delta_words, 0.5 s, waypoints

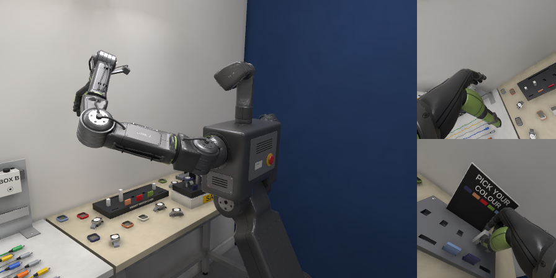R -7 585 1827, -24 95 18, -76 -30 57, 2, tips 15 34 124, 16 58 125, 6 44 69, -10 40 61, -21 39 55. L -422 194 1147, 0 100 0, 80 0 -60, 96, tips 15 12 123, 21 -106 124, 4 -106 125, -13 -107 122, -28 -104 102. Base. Camera 657, 1 23 97, 100 -3 0

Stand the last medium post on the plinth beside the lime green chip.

R up 17 tipaway 0 close 1t502516495i502485494m500500494r500501496l499501496 L right 0 tipaway 0 B500500500
